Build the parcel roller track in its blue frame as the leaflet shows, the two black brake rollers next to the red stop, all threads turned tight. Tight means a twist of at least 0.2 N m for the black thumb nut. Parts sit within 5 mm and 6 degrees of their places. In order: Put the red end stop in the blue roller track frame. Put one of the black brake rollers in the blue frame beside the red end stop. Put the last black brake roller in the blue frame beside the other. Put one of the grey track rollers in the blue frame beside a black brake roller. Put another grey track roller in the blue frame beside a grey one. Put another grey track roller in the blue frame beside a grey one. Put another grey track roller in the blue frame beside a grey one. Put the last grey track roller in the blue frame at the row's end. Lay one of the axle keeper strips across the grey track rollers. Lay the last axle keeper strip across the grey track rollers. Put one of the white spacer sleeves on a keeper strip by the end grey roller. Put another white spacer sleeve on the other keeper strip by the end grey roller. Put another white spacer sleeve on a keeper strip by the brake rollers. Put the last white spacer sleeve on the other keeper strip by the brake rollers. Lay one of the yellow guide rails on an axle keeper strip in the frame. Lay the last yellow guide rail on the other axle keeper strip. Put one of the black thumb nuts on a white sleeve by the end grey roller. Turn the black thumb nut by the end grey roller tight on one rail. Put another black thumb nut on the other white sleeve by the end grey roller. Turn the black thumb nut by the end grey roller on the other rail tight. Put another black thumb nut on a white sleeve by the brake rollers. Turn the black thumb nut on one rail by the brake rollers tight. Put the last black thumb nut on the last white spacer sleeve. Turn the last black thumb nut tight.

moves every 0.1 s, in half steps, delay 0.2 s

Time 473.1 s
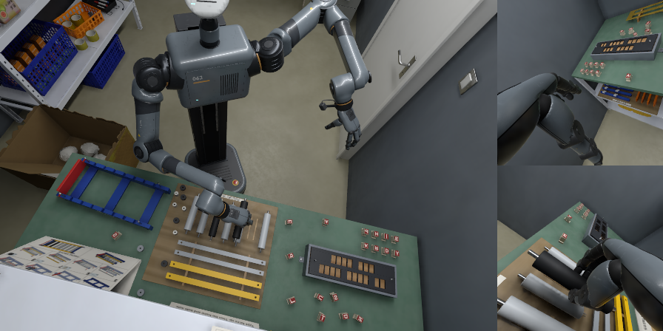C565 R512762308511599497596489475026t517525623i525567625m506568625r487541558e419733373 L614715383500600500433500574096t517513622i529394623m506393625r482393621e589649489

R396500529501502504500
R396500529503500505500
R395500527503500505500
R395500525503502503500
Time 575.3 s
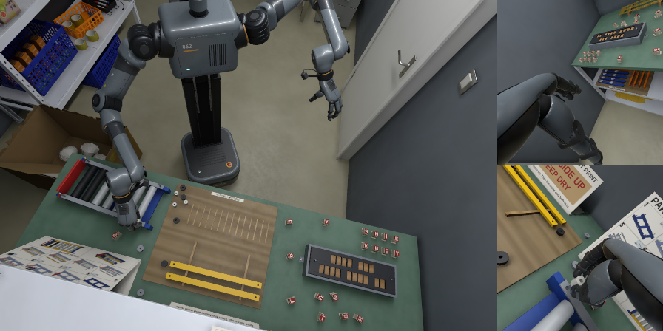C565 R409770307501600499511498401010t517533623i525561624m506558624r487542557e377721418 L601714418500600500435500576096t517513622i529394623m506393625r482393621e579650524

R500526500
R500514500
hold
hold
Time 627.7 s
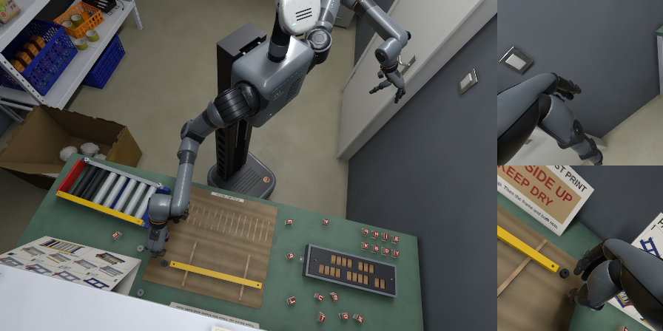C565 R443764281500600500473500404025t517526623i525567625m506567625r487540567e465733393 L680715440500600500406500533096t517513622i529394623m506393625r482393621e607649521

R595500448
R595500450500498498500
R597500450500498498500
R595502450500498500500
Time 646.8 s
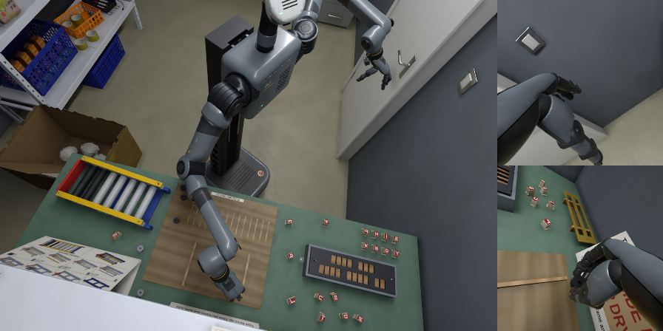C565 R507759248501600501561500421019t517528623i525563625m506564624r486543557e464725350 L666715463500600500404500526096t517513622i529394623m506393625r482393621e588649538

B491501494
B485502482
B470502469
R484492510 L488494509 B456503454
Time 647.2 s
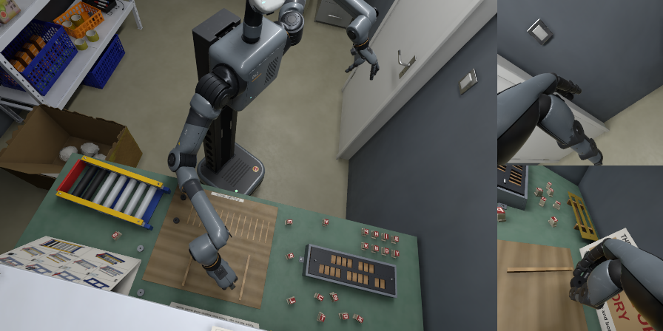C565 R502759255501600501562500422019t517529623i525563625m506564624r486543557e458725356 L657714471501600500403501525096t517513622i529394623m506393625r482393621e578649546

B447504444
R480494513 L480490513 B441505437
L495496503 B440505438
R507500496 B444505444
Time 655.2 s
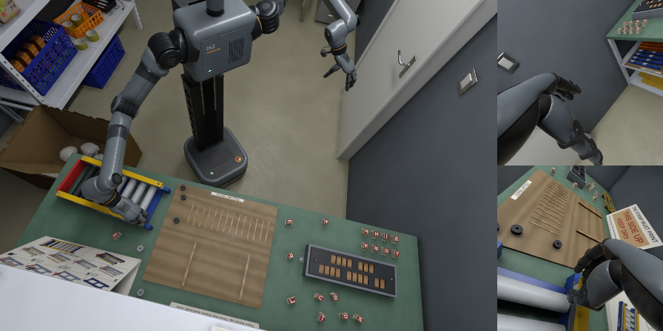C565 R410768314500600500583500445033t518523624i526572625m506574625r487540567e395721413 L626715458500600500416500555096t517513622i529394623m506393625r482393621e575649554

R465502465m500494499 L499500496
R466498471m500495499
R506500472i499494499m500499500
R550500476i499492499m500501500
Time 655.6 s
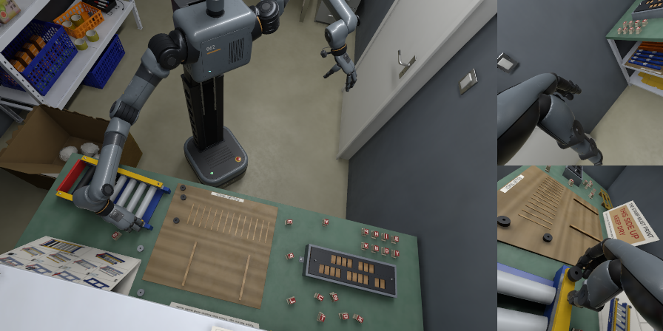C565 R405768306501600500583500445036t517522624i526577626m506571625r487540567e397717404 L626715457500600500416500555096t517513622i529394623m506393625r482393621e575649554

R555500497i500496499 L500500502
R532498523i500500499
R525500535i500501500
R527500537t504505500 L499500504
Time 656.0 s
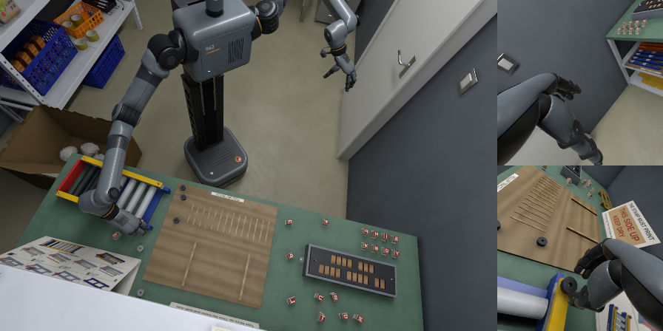C565 R411768303500600500583500444035t514519624i526570624m506571625r487540567e400717401 L626715457500600500417500555096t517513622i529394623m506393625r482393621e575649554

R501498547t505507500 L501500506
R469498551t503507499
R464502521t501501499
R473502482t499499500 L498498499
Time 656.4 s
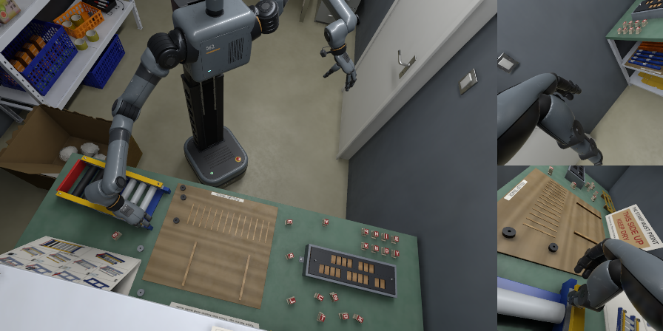C565 R413768312500600500583500444032t517522624i526571625m506571625r487540567e397721410 L626715458500600500417500555096t517513622i529394623m506393625r482393621e575649554

R477502462 L497500495
R470502460 L498500492
R463502466m500494499
R466500469m500495499 L498498499
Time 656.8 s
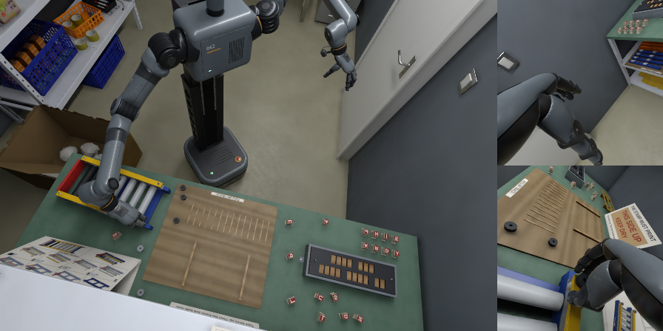C565 R408768309500600500583500445035t517522624i526571625m506576625r487540567e396720409 L626715458500600500416500555096t517513622i529394623m506393625r482393621e575649554

R506500472m500499500
R550500476i499492499m500501500
R553500498i500497500 L500500502
R532498523
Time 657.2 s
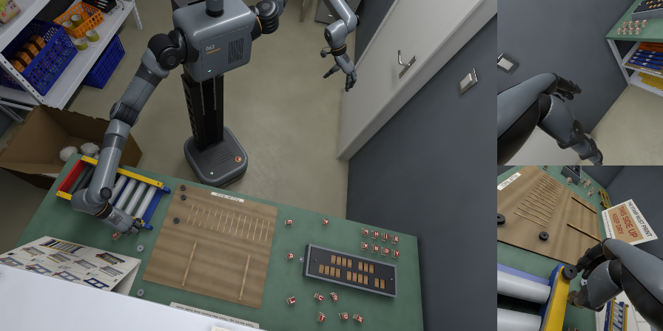C565 R407768303500600500583500444033t517522624i526572625m506570625r487540567e399716401 L625714457500600500417500555096t517513622i529394623m506393625r482393621e575649554

R527498535i500501500 L501500504
R527500535t504505500i500501500 L499500506
R501500545t505507499
R469500551t504507499 L502502501
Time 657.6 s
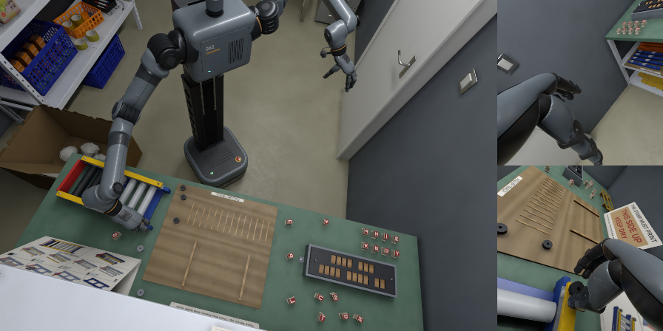C565 R413768307500600500583500444038t514517624i526571625m506571625r487540567e398719406 L625714457500600500417500555096t517513622i529394623m506393625r482393621e575649553

R464500521t501501500 L502500500
R473500482t499499500 L498498499
R475500463
R472502460m500495499 L499500494
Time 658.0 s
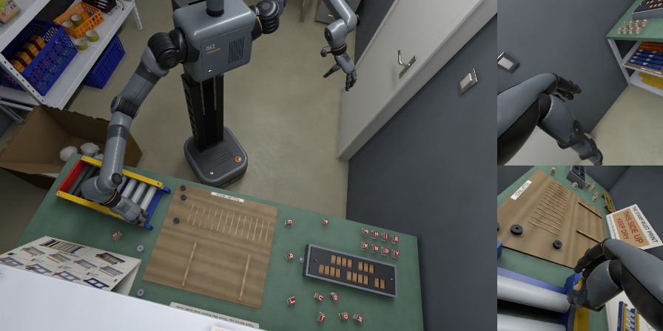C565 R410768314500600500583500445033t518523624i526571625m506574625r487540567e395721413 L626715458500600500416500555096t517513622i529394623m506393625r482393621e575649554

R465502465m500494499
R466500469m500495499 L498498499
R506500472i499494499m500499500
R550500476i499492499m500501500
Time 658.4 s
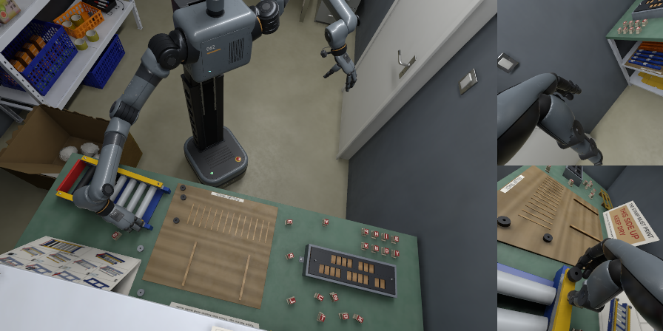C565 R405768306501600500583500445035t517522623i526577625m506571625r487540567e397717405 L626715458500600500416500555096t517513622i529394623m506393625r482393621e575649554

R553500498i500497499
R532498523 L502502501
R527500535i500501500
R527500537 L499500506
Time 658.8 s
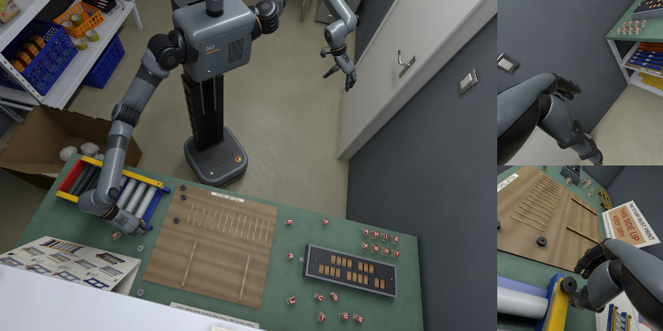C565 R411768303500600500583500444034t514520623i526570624m506571625r487540567e400717401 L626715457500600500417500555096t517513622i529394623m506393625r482393621e575649554

R501498547t505507500i500501501
R469498551t503507500
R463502519t501502500
R473502480t499499500
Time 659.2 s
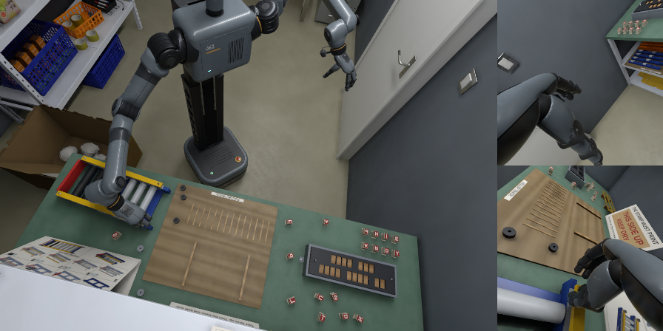C565 R413768312500600500583500444033t517522624i526571625m506571625r487540567e397721410 L626715458500600500417500555096t517513622i529394623m506393625r482393621e575649554

R475502463 L499498496
R470502460
R465502465m500494499 L497498495
R466500471
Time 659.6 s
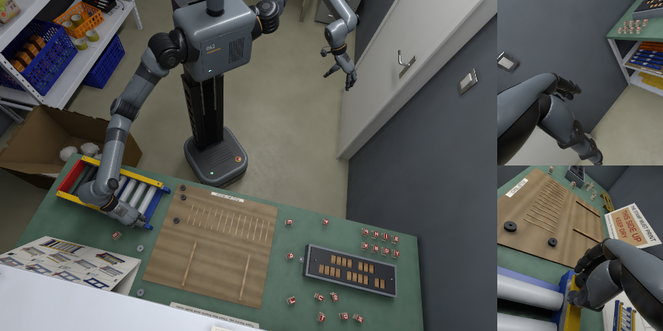C565 R408768309500600500583500445035t517522624i526572625m506576625r487540567e396719409 L626715458500600500416500555096t517513622i529394623m506393625r482393621e575649554

R506500472i499494499m500499500
R550500476i499492499m500501500
R553498498i500496499
R532498523i500500499 L504502501
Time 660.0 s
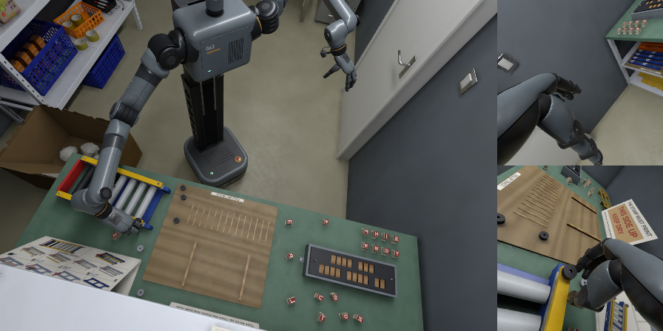C565 R406768303500600500583500444033t517522624i526572625m506570625r487540567e399716401 L625714457500600500417500555096t517513622i529394623m506393625r482393621e575649554

R527500535i500501500
R532500531t504504500 L499500506
R525498517t505507500i500501501
R513498503t503508499 L502502501
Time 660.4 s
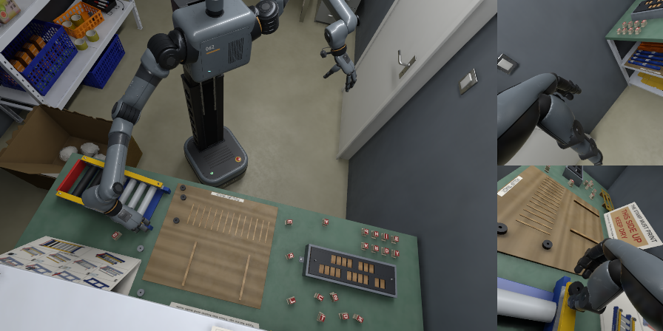C565 R413768307500600500583500444038t514516624i526571624m506571625r487540567e398719405 L625714457500600500417500555096t517513622i529394623m506393625r482393621e575649553

Rt501503500
R500502498t499501500
R491500504 L497498497
R470500530
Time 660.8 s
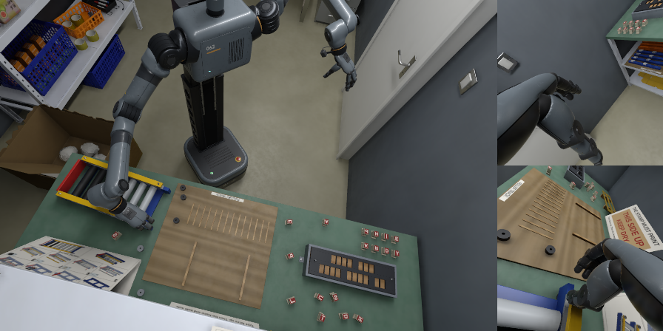C565 R417768308500600500583500444033t518522624i526572625m506571625r487540567e398721408 L626715458500600500417500555096t517513622i529394623m506393625r482393621e575649554

R454500548t498500500
R462502522t499499500 L500500502
R477500481t500499500
R480500462
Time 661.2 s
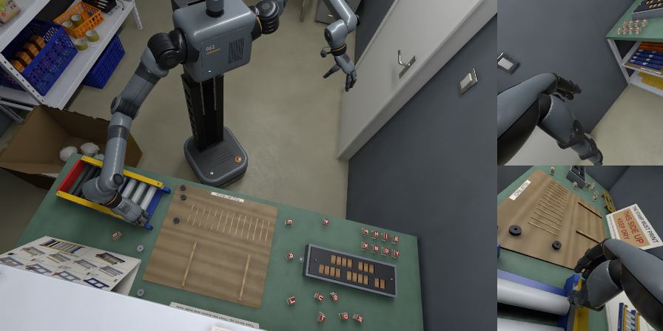C565 R410768314500600500583500444033t517523624i526572625m506574625r487540567e395721413 L626715458500600500417500555096t517513622i529394623m506393625r482393621e575649554

R474502459m500494499
R463504466m500493499 L497498495
R466500469m500494499
R508500471i499493499m500499500
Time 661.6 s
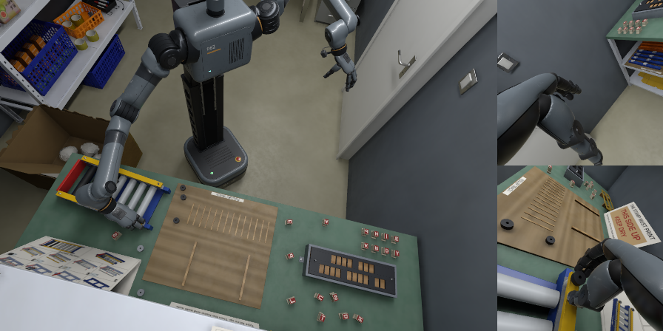C565 R407768307501600500583500445035t517522624i526575625m506573625r487540567e397718407 L626715458500600500416500555096t517513622i529394623m506393625r482393621e575649554

R552500475i499492499m500501500
R553500498m500502500
R532500523i500500499
R525500535i500501500m500501500 L500500502
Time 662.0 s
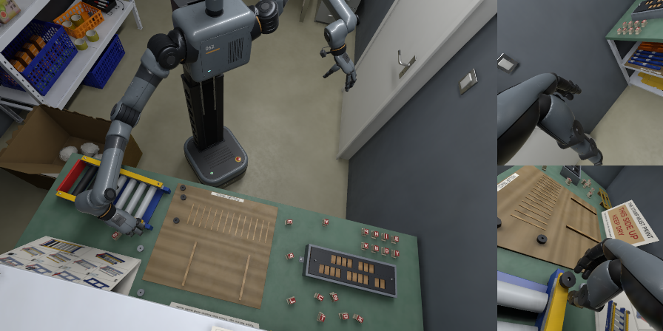C565 R410768302500600500583500444032t517522624i526570625m506570625r487540567e400716400 L625714457500600500417500555096t517513622i529394623m506393625r482393621e575649553

R527500537t504504499 L499500506
R501500547t505507499
R469498551t503507499 L502502501
R463500519t500501500
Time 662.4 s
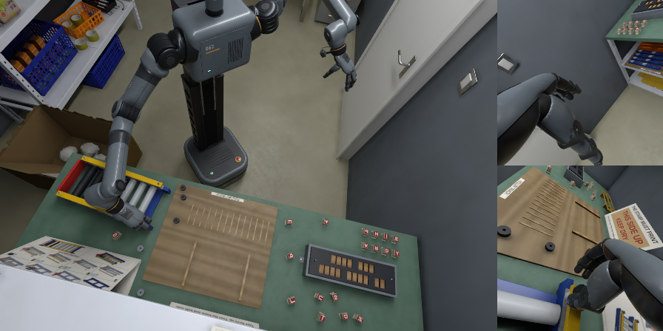C565 R414768309500600500583500444035t516520624i526571625m506571625r487540567e398720407 L625714458500600500417501555096t517513622i529394623m506393625r482393621e575649553

R473500480 L497498497
R477502462
R472502460m500495499
R465502465m500494499
